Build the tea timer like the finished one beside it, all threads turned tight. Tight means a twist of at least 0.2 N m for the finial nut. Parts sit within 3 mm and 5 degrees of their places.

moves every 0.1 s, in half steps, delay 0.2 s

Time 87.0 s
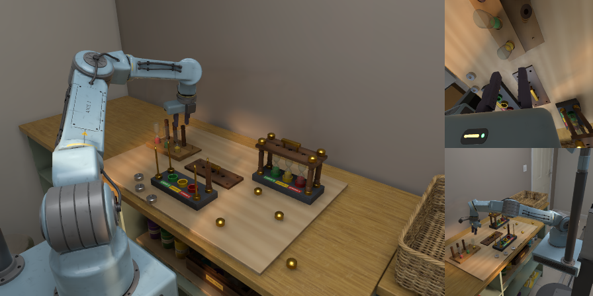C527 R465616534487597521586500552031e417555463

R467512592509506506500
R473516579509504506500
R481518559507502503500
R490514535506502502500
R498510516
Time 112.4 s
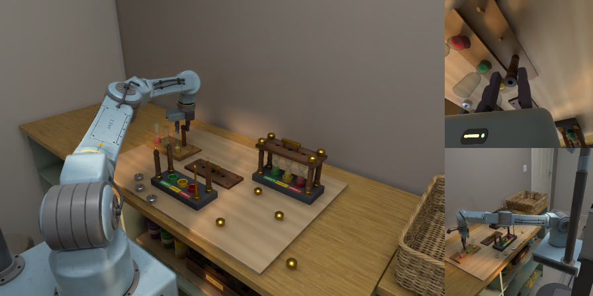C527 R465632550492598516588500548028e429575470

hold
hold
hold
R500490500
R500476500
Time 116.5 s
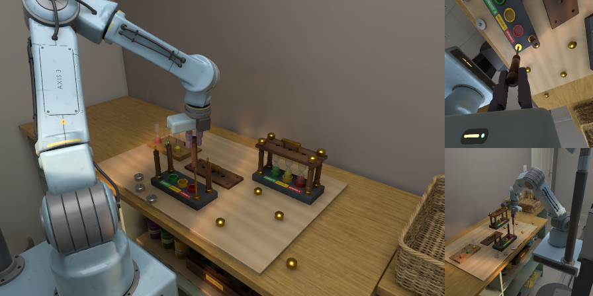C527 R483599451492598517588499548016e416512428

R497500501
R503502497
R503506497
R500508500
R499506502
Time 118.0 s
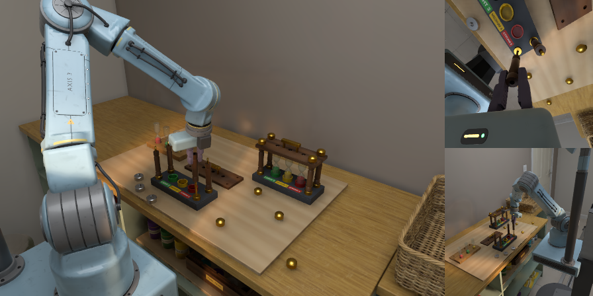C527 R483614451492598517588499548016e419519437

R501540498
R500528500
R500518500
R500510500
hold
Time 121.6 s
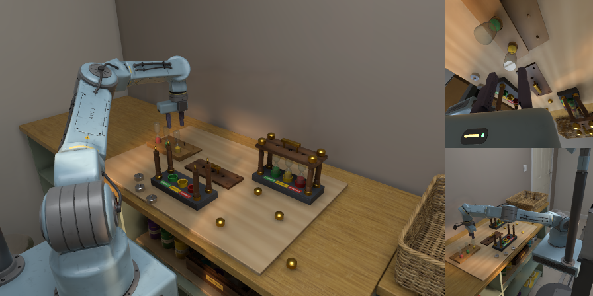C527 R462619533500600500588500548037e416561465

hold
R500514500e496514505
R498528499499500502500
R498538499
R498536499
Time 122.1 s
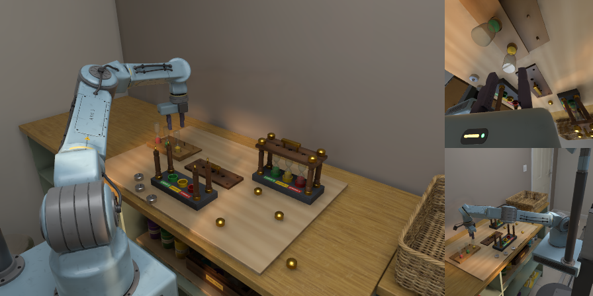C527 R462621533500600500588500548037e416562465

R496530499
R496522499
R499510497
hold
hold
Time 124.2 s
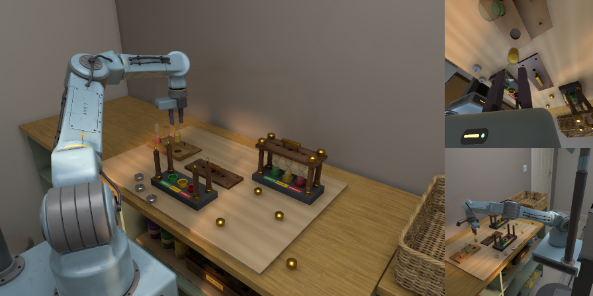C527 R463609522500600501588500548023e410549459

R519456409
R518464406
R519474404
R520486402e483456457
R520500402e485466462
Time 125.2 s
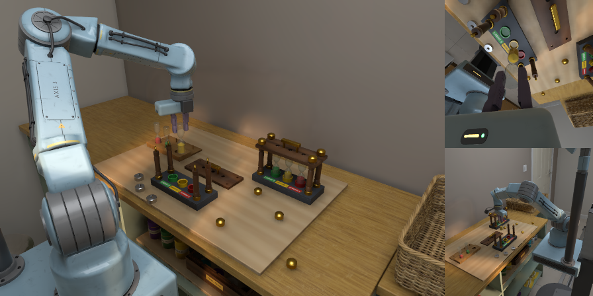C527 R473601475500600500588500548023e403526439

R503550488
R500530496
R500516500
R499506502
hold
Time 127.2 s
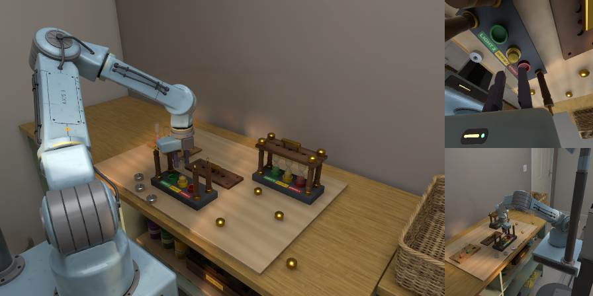C527 R472625471501600500588499548023e402537448

R500502500500500500510
hold
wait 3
R502500501
hold
R500500500
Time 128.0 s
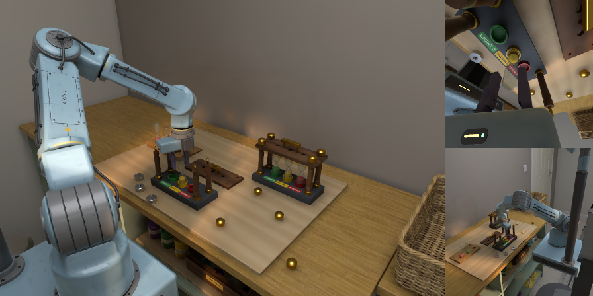C527 R472626471501600500588499548033e402537448

R500494500
R502482501
R502470501
R499464502
R498458510
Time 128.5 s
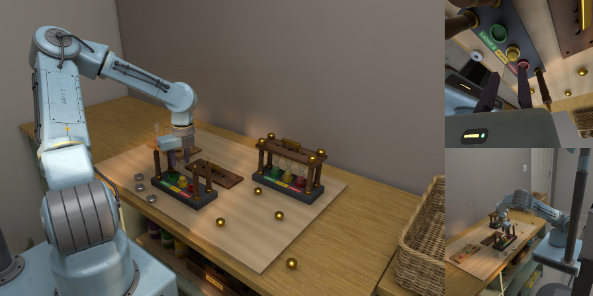C527 R472622471501600501588499548033e402535447

R495446524e491486484
R485448548500500500504
R477464575
R474482591
R471492598
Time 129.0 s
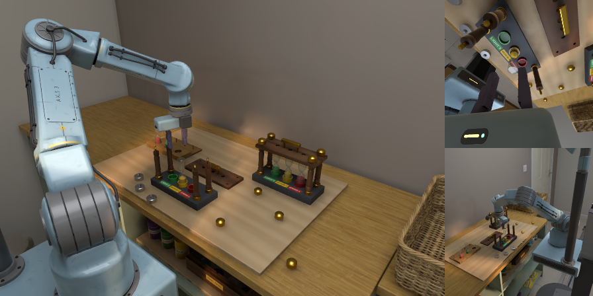C527 R469609481501600501588499548037e400533444

R472500597
R471508598
R471514598
R472516597
R472518597
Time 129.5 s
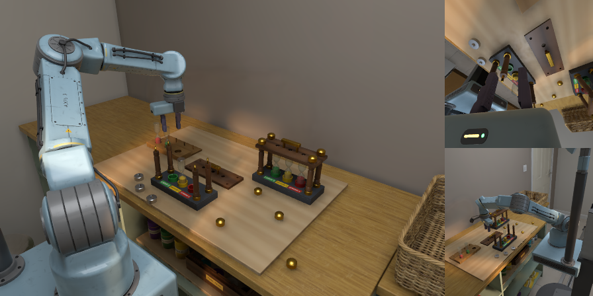C527 R461610508501600500588499548037e402544453

R471522598e530562542
R474524593e537564543
R475526589e545564539
R479524574
R486522552
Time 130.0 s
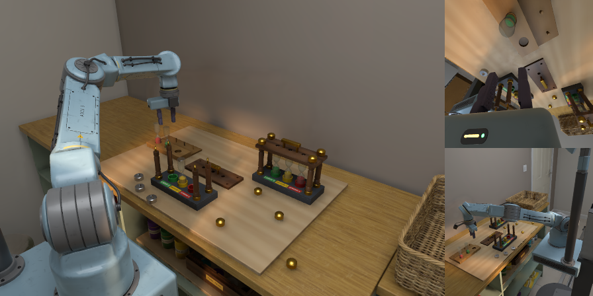C527 R454615534501600500588499548037e412560464

R492516531501498503500
R497510518
R499506508
hold
hold
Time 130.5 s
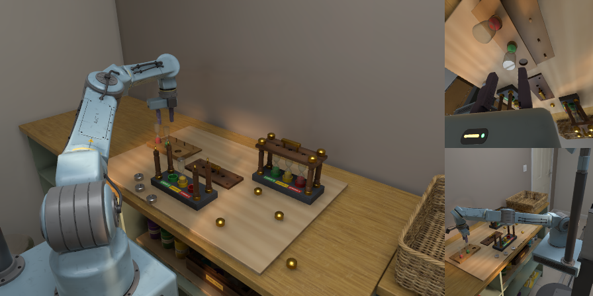C527 R452619543500600500587500548037e419567467

hold
R499514502
R497528501500502500500
R497540501
R496540499
R497530497
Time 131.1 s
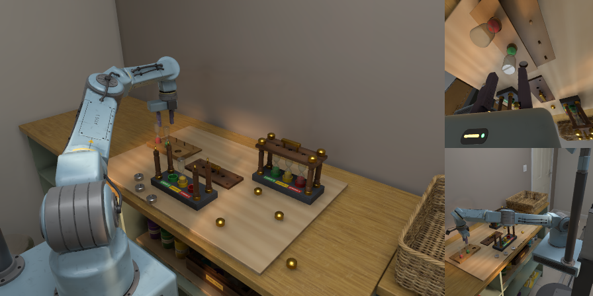C527 R451623543500600500588500548037e418570468

R496520499
R498510499
R500504500
hold
R500500500500500500483
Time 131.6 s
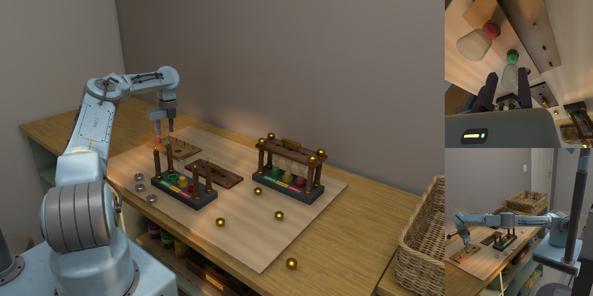C527 R450629543500600500588500548037e416572468

hold
R498500499
hold
R500500500500500500494
hold
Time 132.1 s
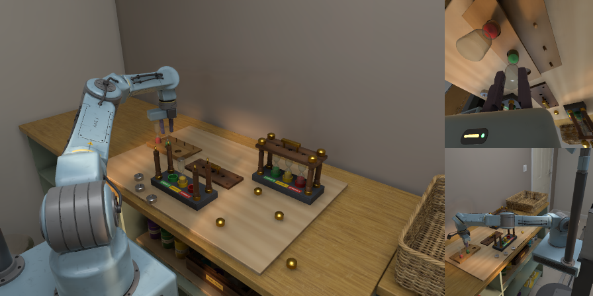C527 R450630542500600500588500548023e416572468

R500496500
R500484500
R500468500
R502448494
R503432488
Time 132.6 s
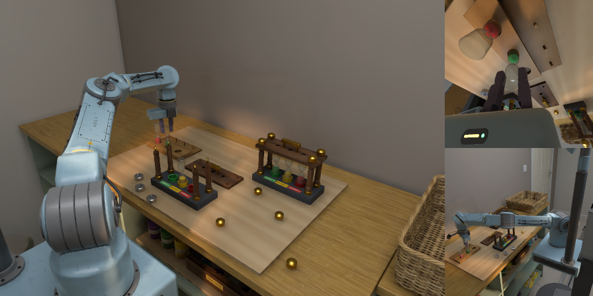C527 R450627542500600500588500548023e417570468

R505418472e486448481
R509414456
R510414442
R515420431
R518430423498500499500
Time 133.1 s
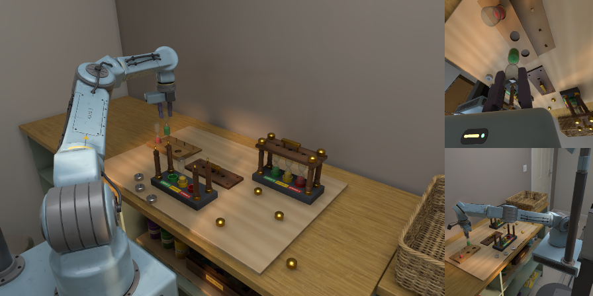C527 R452607535500600501588500548023e412554461

R520438418
R521448409
R521458405e470440447
R522470401
R523486399
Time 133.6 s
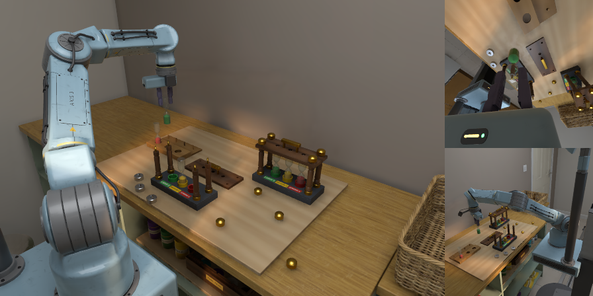C527 R456591515500600501588500548023e406538450

R522508401
R521528403
R517554419
R515574435
R510588452
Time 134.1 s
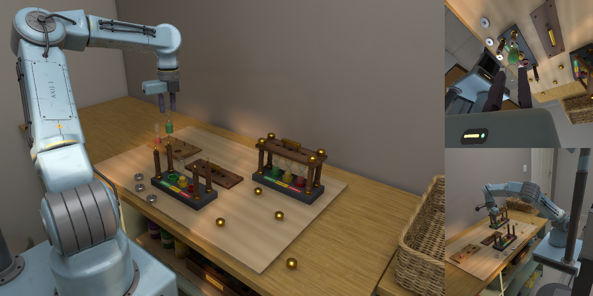C527 R463591486500600501588500548023e399525436

R506590468e488536530
R504576484
R502556494
R501536496
R501520498
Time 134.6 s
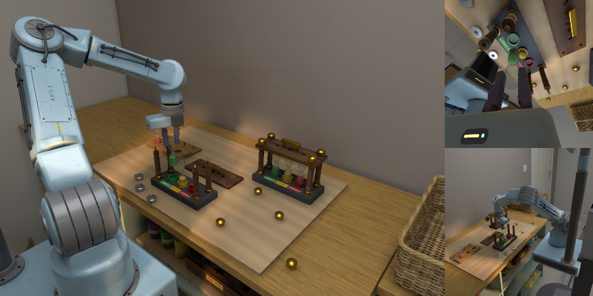C527 R465613477500600500588500548023e397533442

hold
R499502502
R499500502
hold
R500500500
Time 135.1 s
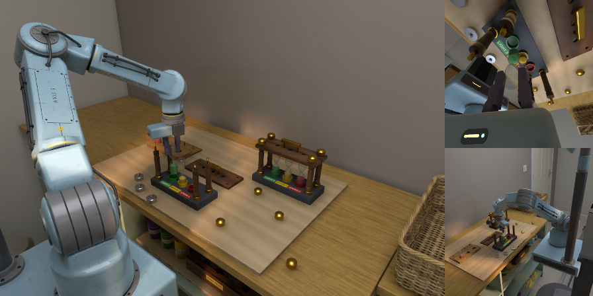C527 R465617476500600500588500548023e397534443

R495510507
R490522513
R490524513
R494522509
R498518506
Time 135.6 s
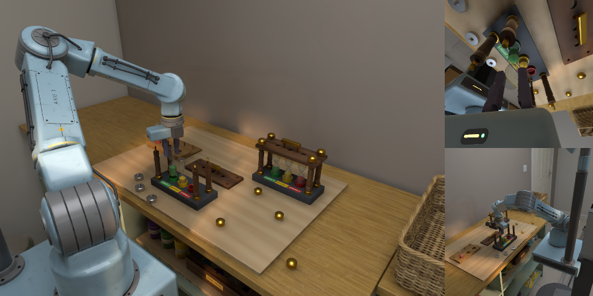C527 R463621479500600500588500548023e396537445

R499518502
R500516500
R500514500
R500508500
hold
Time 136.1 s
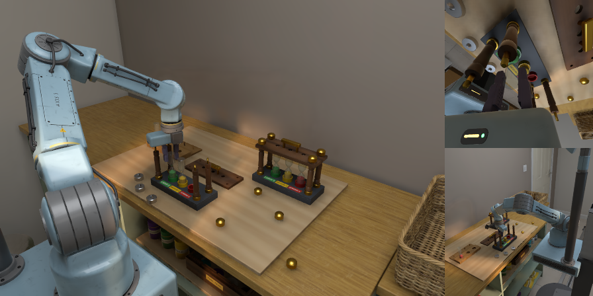C527 R463625479500600500588500548023e396540447

hold
R500502500499500497510
hold
R502502501500500500500
hold
R502492501
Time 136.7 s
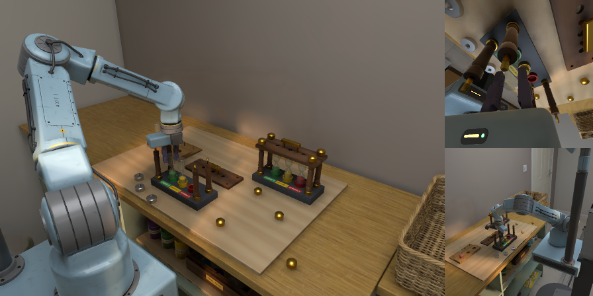C527 R463626479501600500588499548029e395540447

R500480500
R502470501
R502464501
R496458509
R491446527502500501500
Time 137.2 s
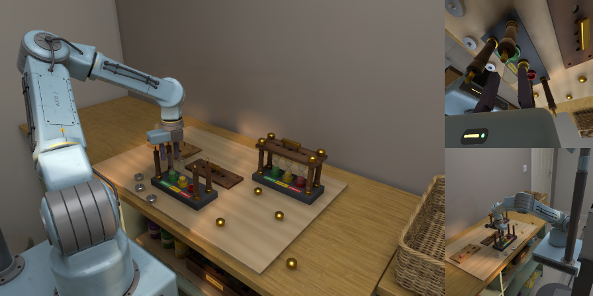C527 R464622480501600500588499548033e396538446

R484450552505500504504
R476462577505500504500e503508508
R469478593506500502500e502526522
R466492601506500502500e506534528
R470502598507500505500e513538533
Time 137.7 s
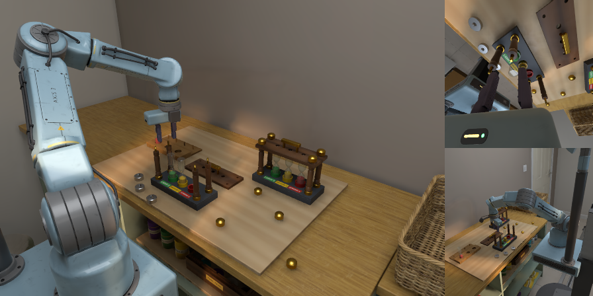C527 R460609490499600502588500548037e397534444

R470508602507500505500
R469512600507498503500
R470514598507498503500
R470518598507500503500
R469520600507500503500
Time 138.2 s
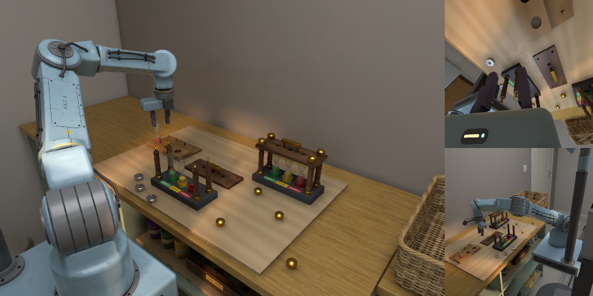C527 R451610520496600508588500548037e401548455

R470524598507500505500
R472526592507500505500
R478524577506500502500
R482520555506500502500
R490516535
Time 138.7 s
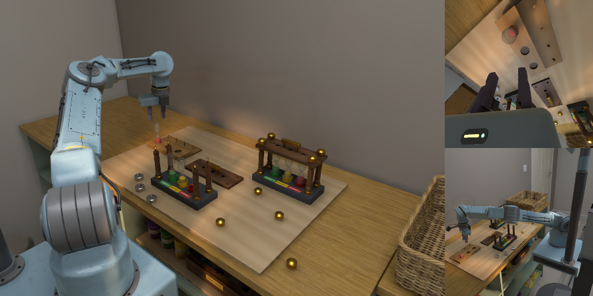C527 R442616546493599513588500548037e413564465

R497510518
R499506508
hold
hold
hold
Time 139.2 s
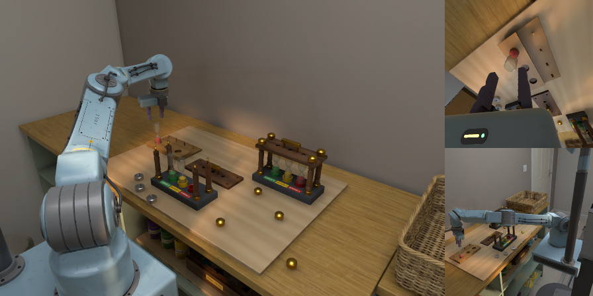C527 R440619553492599515588500548037e418569468

hold
R499514502
R499530502502500501500
R497540501
R496540499e486522503
R496532499
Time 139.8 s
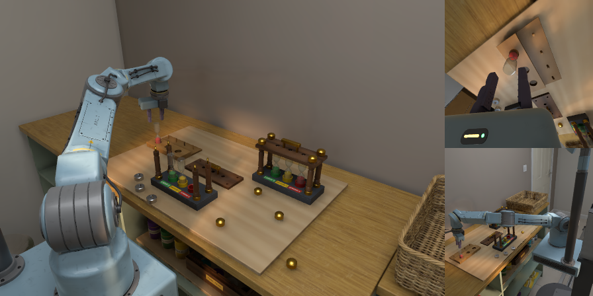C527 R440623553492598516588500548037e417571468

R496522499
hold
hold
R500500500
R500500500500500500483
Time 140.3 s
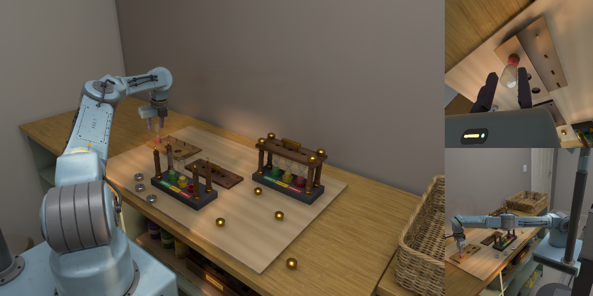C527 R439629553492598516588500548037e415573468

R498500499
hold
hold
R500500500500500500494
hold
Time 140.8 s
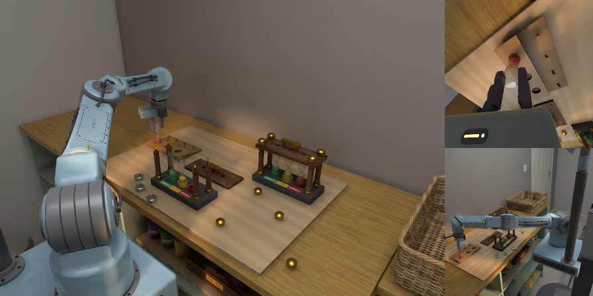C527 R439629552492598516588500548023e414573468

R500490500
R500476500
R506458491500498500500
R512444475500494500500
R521434452500492500500
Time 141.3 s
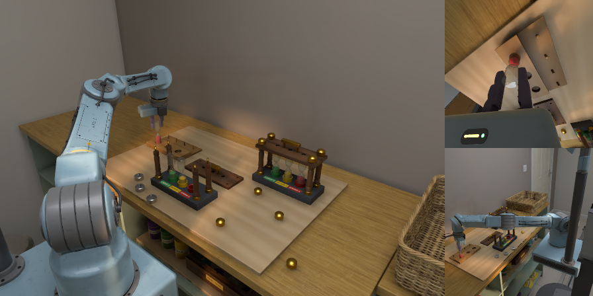C527 R439626552492598516588500548023e414570467

R531432433498490499500
R537438422498490499500e474424464
R540444417500490500500e477426461
R542446411498488499500
R543448407497488501500
